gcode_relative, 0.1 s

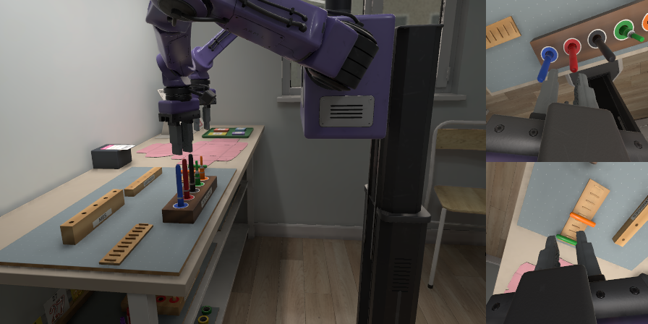R 453 -233 987, 1 -1 -100, 81 59 0, 26. L 428 71 983, 0 0 -100, -50 -87 0, 24. Base. Camera 158 915 1183, 13 -96 -26, -99 -13 -3

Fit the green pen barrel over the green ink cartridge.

T1 G91 G1 X3.5 Y-9.2 Z-4.0 A-1.5 B-1.5 C3.3 S25.8
T2 G91 G1 X-0.3 Y-0.2 Z0.7 A0.0 B0.0 C0.2 S24.5
